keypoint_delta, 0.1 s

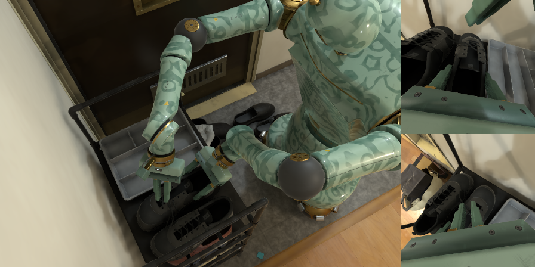R -124 929 293, -5 85 -53, -97 8 22, 14. L -49 997 347, -69 60 -40, -50 0 87, 72. Camera 1680, -2 89 46, 100 2 0

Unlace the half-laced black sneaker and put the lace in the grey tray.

R479510530518501507519507507 L499510499510506495499506512
